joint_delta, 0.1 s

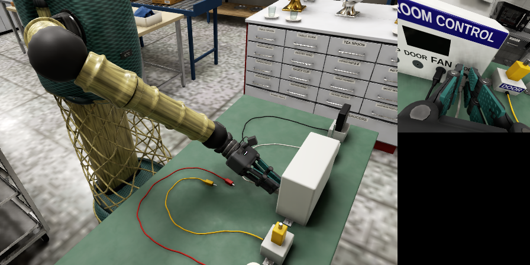R joints 106 27 39 101 11 54 129, 932 -142 933, 91 0 -42, 0 -100 -1, 13. Torso joints 709. Camera 1130 -725 1583, -50 62 -60, 81 59 -6

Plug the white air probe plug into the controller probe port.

R494495503480498488499487
